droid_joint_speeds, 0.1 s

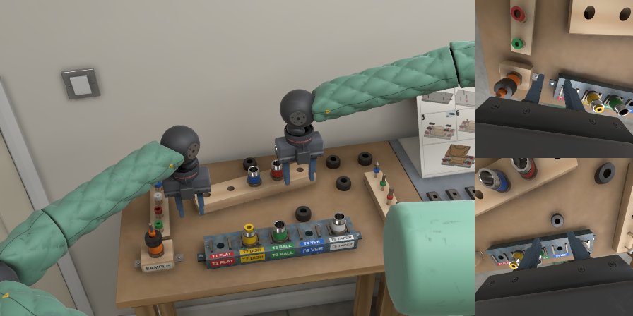R joints 113 32 -118 104 -74 71 -107, 764 -93 144, -1 0 -100, -15 -99 1, 53. L joints 90 44 -91 103 -91 88 -133, 786 188 112, 0 0 -100, -20 -98 0, 38. Torso joints 616. Base. Camera -167 324 1041, 75 -21 -63, -32 -95 -7

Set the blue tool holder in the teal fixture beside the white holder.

[-0.14, -0.32, 0.05, -0.56, 0.04, -0.02, -0.35, 0.52, -0.05, 0.09, -0.02, -0.33, -0.03, -0.07, -0.42, 0.65, -0.009, 0.000, 0.000, 0.00]
